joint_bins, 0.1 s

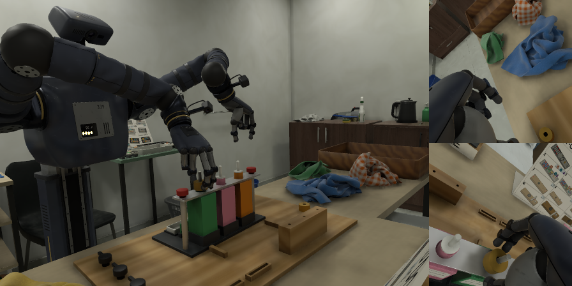R joints 111 12 -112 101 71 -81 110, 542 -8 961, 0 0 -100, 95 -32 0, 43, tips 15 18 124, 25 76 125, 6 76 125, -10 42 58, -22 40 53. L joints 129 44 -125 114 89 -103 138, 478 295 1026, 0 0 -100, -18 -98 0, 36, tips 15 -12 124, 15 -82 126, 6 -43 74, -10 -40 66, -21 -39 60. Torso joints 647. Base. Camera 1003 -551 1153, -60 79 -14, 80 60 -5

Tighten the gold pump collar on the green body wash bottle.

128 139 126 133 125 153 92 113 128 128 128 128 128 128 128 128 128 128 126 130 129 126 128 128 128 128 128 128 128 128 94 128 128 128 128 128 128 128 128 128 128 128 128 128 128 128 128 128 128 128
